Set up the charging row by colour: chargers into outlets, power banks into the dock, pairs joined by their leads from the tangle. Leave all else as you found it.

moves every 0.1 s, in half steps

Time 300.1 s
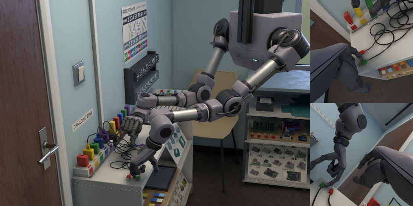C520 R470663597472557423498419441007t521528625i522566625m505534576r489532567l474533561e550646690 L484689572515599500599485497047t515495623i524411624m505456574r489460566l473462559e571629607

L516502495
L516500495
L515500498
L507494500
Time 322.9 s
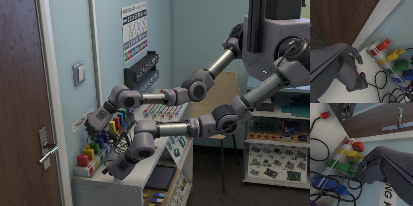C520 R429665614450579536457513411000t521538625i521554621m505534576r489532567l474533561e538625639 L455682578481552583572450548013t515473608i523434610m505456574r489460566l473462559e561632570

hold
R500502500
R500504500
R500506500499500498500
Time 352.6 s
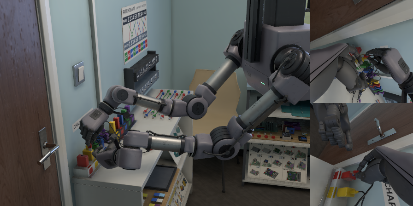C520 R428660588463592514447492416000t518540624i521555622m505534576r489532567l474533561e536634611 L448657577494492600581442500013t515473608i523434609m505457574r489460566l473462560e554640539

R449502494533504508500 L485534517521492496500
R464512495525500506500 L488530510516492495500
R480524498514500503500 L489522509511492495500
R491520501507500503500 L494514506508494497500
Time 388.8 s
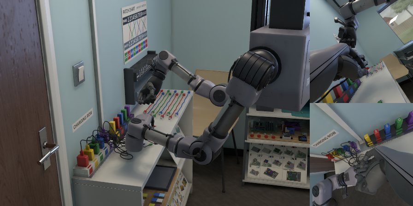C520 R485641648492546411437566540009t516529608i522563609m505543574r489540566l473538559e568630637 L491670648522556580491582444000t521461625i521447620m505466576r489467567l474467561e540652551

L498500471 B507484503
L498500471 B506484503
L496500472500502500500 B506484503
L497502469 B507484503
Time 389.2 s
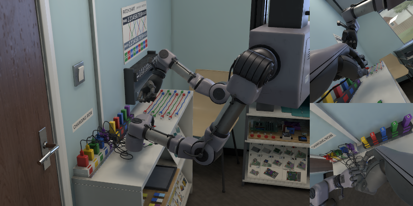C520 R486640655493546411436566539009t516529608i522563609m505543574r489540566l473538559e569630643 L491670648522557579491582444000t521461625i521447620m505466576r489467567l474467561e542653553

L495500470 B507484503
L495498470500502500500 B507483503
L497500469 B507483503
L498502471 B507483503
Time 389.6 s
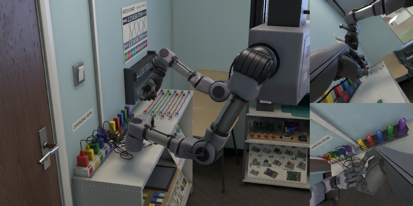C520 R486641661493546411436566539009t516529608i522563609m505543574r489540566l473538559e570630651 L491670648522557579491582444000t521461625i521447620m505466576r489467567l474467561e543654554

L496500472500502500500 B507483503
L496500467 B507483504
L495500470 B507483504
L495500470 B507483503
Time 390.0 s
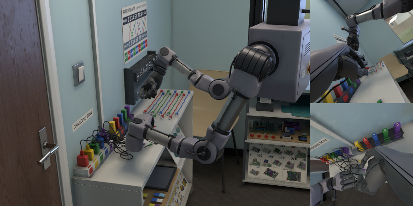C520 R487640668494546411436566538009t516529608i522563609m505543574r489540566l473538559e570630658 L491670648522557579491582443000t521461625i521447620m505466576r489467567l474467561e544654555

L497500469500502500500 B507483503
L498500471 B507484503
L497500469 B507483503
L497500469500502500500 B507483503
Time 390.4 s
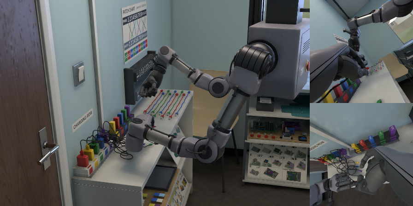C520 R487640674495546411435566538009t516529608i522563609m505543574r489540566l473538559e571630665 L491670647522557579491582443000t521461625i521447620m505466576r489467567l474467561e544654556

L496500472 B507484504
L495500470 B507484504
L496500467500502500500 B507483503
L496500472 B506483503
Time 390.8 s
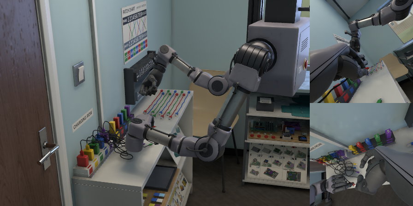C520 R488640680496546411435566537009t516529608i522563609m505543574r489540566l473538559e571630672 L491670647522557579491582443000t521461625i521447620m505466576r489467567l474467561e545653557

L496502472 B506484503
L496500472502502499500 B507484503
L497500469 B507484503
L497500473500502500500 B507484503
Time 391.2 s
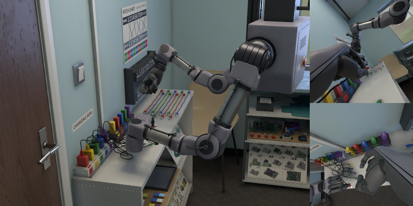C520 R488640686497546411435566536009t516529608i522563609m505543574r489540566l473538559e572630679 L491670647522556580491582444000t521461625i521447620m505466576r489467567l474467561e545652559

L497500473 B506485503
L496500472 B506485503
L496500472 B506485503
L497500473500502500500 B506485503
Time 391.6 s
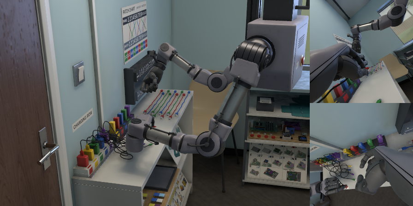C520 R489641692498546411434566536009t516529608i522563609m505543574r489540566l473538559e572630685 L491670647522557579491582444000t521461625i521447620m505466576r489467567l474467561e546651560

L497500473 B506485503
L497500473 B506486503
L496500474 B506486502
L496500474500502500500 B506486502
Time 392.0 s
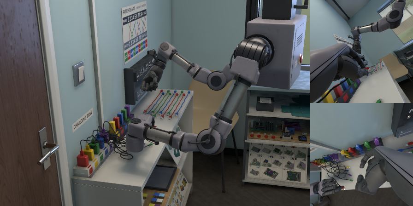C520 R489641698498546411434566535009t516529608i522563609m505543574r489540566l473538559e573630692 L491670647522557579491582444000t521461625i521447620m505466576r489467567l474467561e546649561

L498500478 B506487503
L498500478 B505487503
L497500476 B505487502
L498500475 B505487502
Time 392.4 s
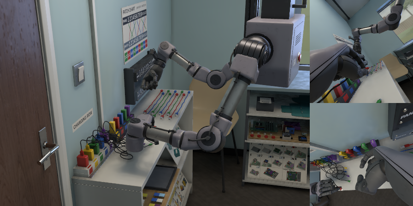C520 R489641703499546411434566535009t516529608i522563609m505543574r489540566l473538559e573630697 L491670647522557579491582443000t521461625i521447620m505466576r489467567l474467561e547648563

L499500479500502500500 B505488502
L496500479 B505489503
L496500479 B505489503
L497500481 B504489502
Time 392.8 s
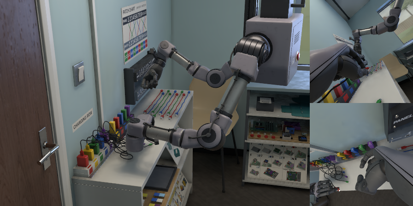C520 R489640707500546411433566534009t516529608i522563609m505543574r489540566l473538559e573630702 L491670647521557579491582443000t521461625i521447620m505466576r489467567l474467561e547646565

L498502482 B504490501
L500502481502502499500 B504490502
L498500482 B504491502
L497498483 B504491502
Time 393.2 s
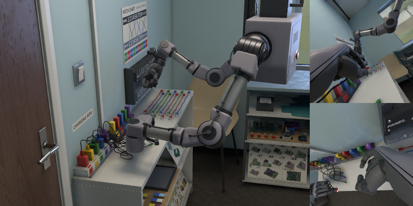C520 R489640711500546411433566534009t516529608i522563609m505543574r489540566l473538559e573630706 L491670647522556580491582444000t521461625i521447620m505466576r489467567l474467561e547645566

L498500485 B504491502
L498502485 B503491502
L499500487 B503492501
L500500486 B503493501
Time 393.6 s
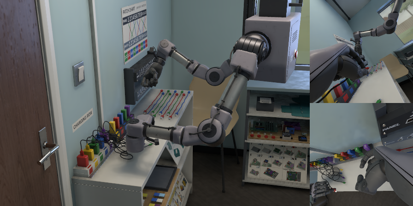C520 R489640714501546411433566534009t516529608i522563609m505543574r489540566l473538559e573630710 L491670647522556580491582444000t521461625i521447620m505466576r489467567l474467561e548643568

L500500488500502500500 B503494501
L498500489 B503494501
L498500489 B502494501
L499500491 B502494501
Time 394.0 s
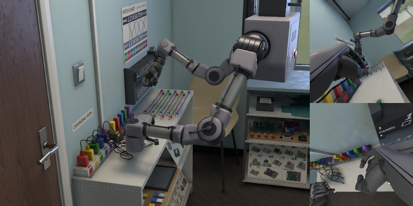C520 R489640717501546411433566533009t516529608i522563609m505543574r489540566l473538559e573630713 L491670647522556580491582444000t521461625i521447620m505466576r489467567l474467561e548643569

L501500490 B502495501
L499500491 B502496501
L497500492 B502496501
L499500494 B501497501
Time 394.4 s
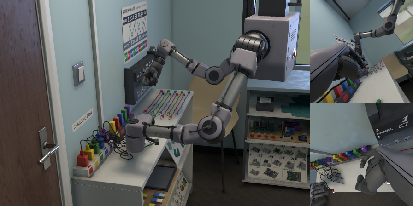C520 R489640718501546411433566533009t516529608i522563609m505543574r489540566l473538559e573630715 L491670647522556580491582444000t521461625i521447620m505466576r489467567l474467561e548642570

L500500496 B501497501
L500500496
B501498500
L499500498
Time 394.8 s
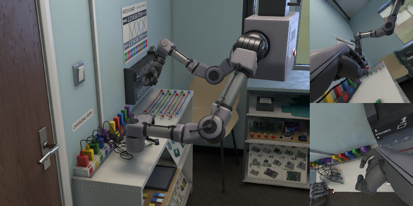C520 R489640719501546411433566533009t516529608i522563609m505543574r489540566l473538559e573630716 L491670647522556580491582444000t521461625i521447620m505466576r489467567l474467561e548642571

hold
hold
hold
hold
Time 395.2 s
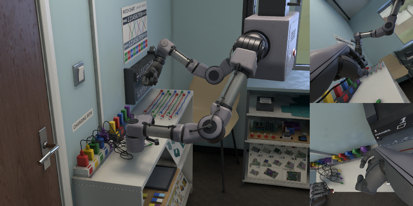C520 R489641719501546411433566533009t516529608i522563609m505543574r489540566l473538559e573630716 L491670647522556580491582444000t521461625i521447620m505466576r489467567l474467561e548642571

L500500500
hold
hold
R500502500 L499500503498500501500
R502510499 L499500513492502505500
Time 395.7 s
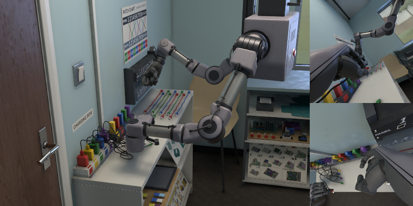C520 R489641719501546411433566533009t516529608i522563609m505543574r489540566l473538559e573630716 L491670647522557579491582444000t521461625i521447620m505466576r489467567l474467561e548642571

R505520497 L496502524485506510500
R507528496502502499500 L491500534477506512500
R507532496 L485496540471504518500
R505536497 L475490539469502522500
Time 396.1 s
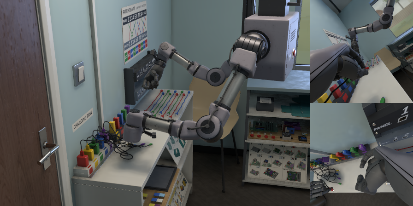C520 R491646719501546411433566534009t516529608i522563609m505543574r489540566l473538559e575632714 L489670653518570569482571432000t521461625i521447620m505466576r489467567l474467561e547643576

R505542497502502499500 L467486537470498524500
R503544498 L461480536473492524500
R501546497 L457476534474488526500
R498548501500498500500 L453476530477486527500
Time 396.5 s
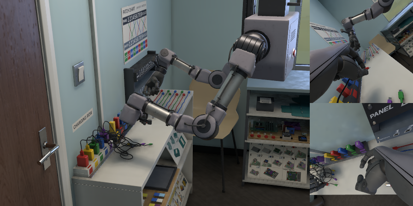C520 R491655718500547412434566535009t516529608i522563609m505543574r489540566l473538559e578635713 L481667660503585553474552418000t521461625i521447620m505466576r489467567l474467561e544645584

R496548505 L447476529478484528500
R493546507 L443478526480480529500
R493544507 L445478525482480528500
R494542509498500501500 L446480522481480526500
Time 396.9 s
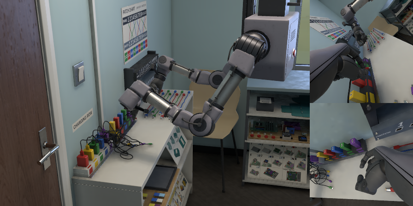C520 R490664719501547412434567534009t516529608i522563609m505543574r489540566l473538559e578635715 L470663664482590541476536410000t521461625i521447620m505466576r489467567l474467561e542646595

R494540509 L444482523481480526500
R495536510 L445488525479480527500
R496530509 L449494525478480528500
R498528508 L454500529474482526500
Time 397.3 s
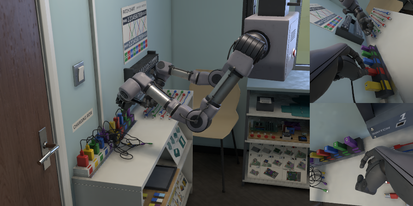C520 R489673721501546411433567533009t516529608i522563609m505543574r489540566l473538559e578635718 L456660669458588521486517402000t521461625i521447620m505466576r489467567l474467561e541647610

R500524507 L462506533472486523500
L470506535469490522500
R500504500 L478502537468492520500
L487498539468496520500
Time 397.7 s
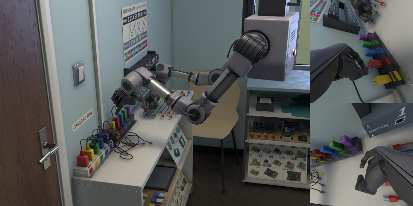C520 R489676722501546411433566534009t516529608i522563609m505543574r489540566l473538559e578634719 L448660675444583499494494400000t521461625i521447620m505466576r489467567l474467561e542645629

L491498539468498517500
L498510530475498513500
L503520519484500508500
R501500497498500501500 L503518508
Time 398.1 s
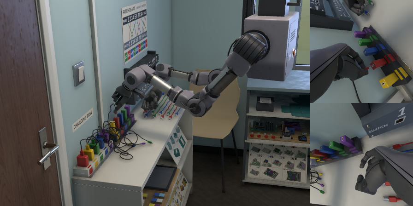C520 R489676722501546411433566534009t516529608i522563609m505543574r489540566l473538559e578634719 L447661681436575484496477403000t521461625i521447620m505466576r489467567l474467561e546642642

hold
hold
hold
hold
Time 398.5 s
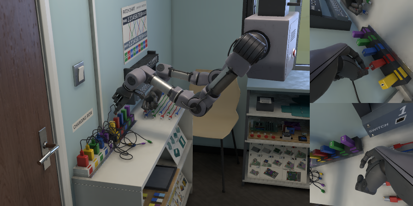C520 R489676722501545411433566533009t516529608i522563609m505543574r489540566l473538559e578635719 L447662681436575484496476403000t521461625i521447620m505466576r489467567l474467561e546642642

hold
hold
hold
hold
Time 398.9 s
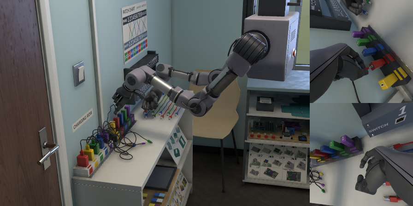C520 R489676722501545411433566533009t516529608i522563609m505543574r489540566l473538559e578635719 L447662681436575484496476403000t521461625i521447620m505466576r489467567l474467561e546642642

hold
hold
hold
hold
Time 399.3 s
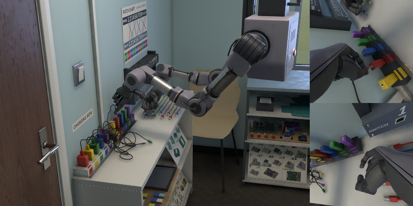C520 R489676722501545411433566533009t516529608i522563609m505543574r489540566l473538559e578635719 L447662681436575484496476403000t521461625i521447620m505466576r489467567l474467561e546642642

hold
hold
hold
hold
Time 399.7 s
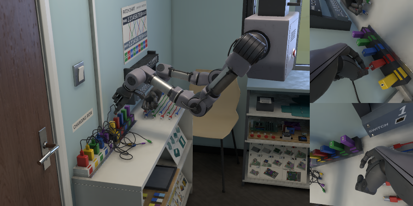C520 R489676722501545411433566533009t516529608i522563609m505543574r489540566l473538559e578635719 L447662681436575484496476403000t521461625i521447620m505466576r489467567l474467561e546642642

hold
L501506502503496501500
L501512502506492501500
L501510502
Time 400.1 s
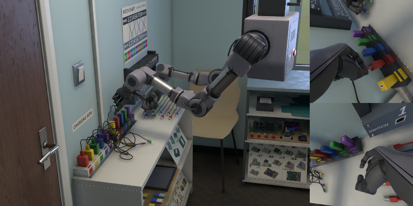C520 R489676722501545411433566533009t516529608i522563609m505543574r489540566l473538559e578635719 L447663681436575484499478403000t521461625i521447620m505466576r489467567l474467561e547643642

hold
hold
hold
hold
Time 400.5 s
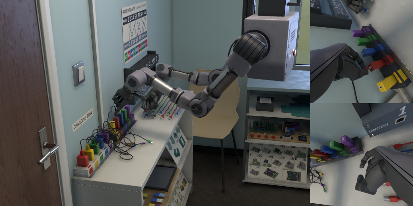C520 R489676722501545411433566533009t516529608i522563609m505543574r489540566l473538559e578635719 L447663681436575483500478402000t521461625i521447620m505466576r489467567l474467561e547643642

hold
hold
hold
hold
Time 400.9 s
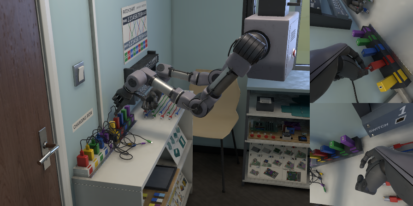C520 R489676722501545411433566533009t516529608i522563609m505543574r489540566l473538559e578635719 L447663681436575483499478402000t521461625i521447620m505466576r489467567l474467561e547643642

hold
hold
hold
hold
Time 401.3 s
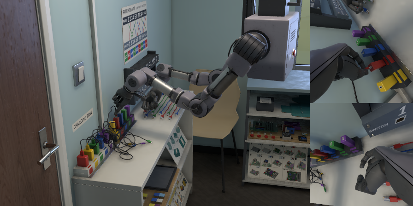C520 R489676722501545411433566533009t516529608i522563609m505543574r489540566l473538559e578635719 L447663681436575483499478402000t521461625i521447620m505466576r489467567l474467561e547643642

hold
hold
hold
hold
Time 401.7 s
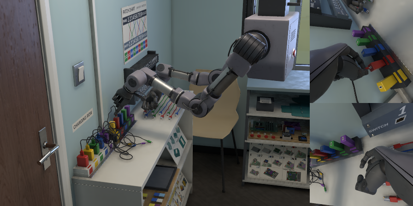C520 R489676722501545411433566533009t516529608i522563609m505543574r489540566l473538559e578635719 L447663681436575483499478402000t521461625i521447620m505466576r489467567l474467561e547643642

hold
hold
hold
hold
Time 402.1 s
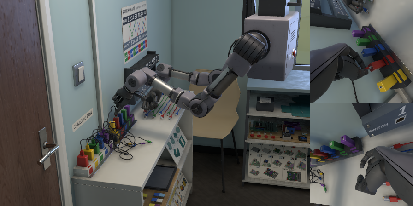C520 R489676722501545411433566533009t516529608i522563609m505543574r489540566l473538559e578635719 L447663681436575483499478402000t521461625i521447620m505466576r489467567l474467561e547643642

hold
hold
hold
hold
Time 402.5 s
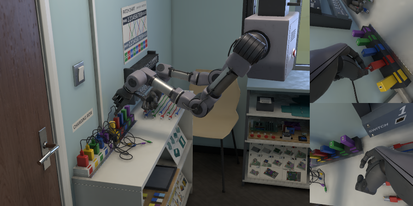C520 R489676722501545411433566533009t516529608i522563609m505543574r489540566l473538559e578635719 L447663681436575483499478402000t521461625i521447620m505466576r489467567l474467561e547643642

hold
hold
L500502500502502499500
L499504498
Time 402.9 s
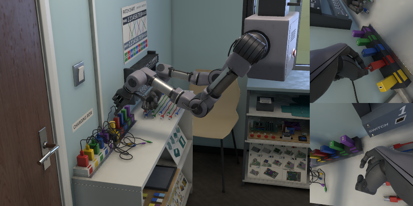C520 R489676722501545411433566533009t516529608i522563609m505543574r489540566l473538559e578635719 L447663681436575484499478402000t521461625i521447620m505466576r489467567l474467561e547643642

L499504498503502501500
L500504500
L502506499502500499500
L501508497503500498500
